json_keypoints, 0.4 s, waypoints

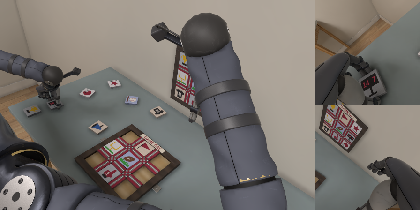R 437 -312 377, 0 0 -100, 100 0 0, 96, tips 15 -12 123, 21 106 124, 4 106 125, -13 107 122, -28 104 102. L 416 381 16, 0 0 -100, -15 -99 0, 54, tips 15 -9 125, 24 -77 126, 6 -78 126, -10 -40 65, -21 -39 58. Camera 9 -491 721, 63 47 -62, 64 -77 7
{"right": {"points": [436.6, -312.3, 496.8, 378.6, -312.3, 376.8, 494.6, -312.3, 376.8], "thumb": [15.0, -12.1, 123.1], "index": [21.1, 105.7, 124.2], "middle": [4.0, 106.3, 125.3], "ring": [-12.5, 106.7, 121.6], "little": [-28.1, 104.4, 102.2]}, "left": {"points": [416.3, 380.7, 135.8, 410.9, 344.6, 15.7, 421.9, 417.3, 15.9], "thumb": [15.2, -8.9, 124.7], "index": [23.8, -77.2, 125.5], "middle": [6.2, -77.7, 125.8], "ring": [-9.7, -40.4, 64.8], "little": [-21.2, -39.3, 58.4]}}

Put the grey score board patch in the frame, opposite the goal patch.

{"right": {"points": [436.7, -312.2, 496.9, 378.6, -312.0, 376.9, 494.6, -312.4, 376.9], "thumb": [14.9, -12.0, 123.1]}, "left": {"points": [413.7, 352.6, 175.8, 405.6, 324.4, 55.8, 422.2, 381.1, 55.9], "thumb": [15.2, -14.0, 124.7], "index": [23.8, -74.7, 125.6], "middle": [6.2, -75.1, 124.8], "ring": [-9.7, -41.3, 61.3], "little": [-21.3, -40.3, 55.1]}}
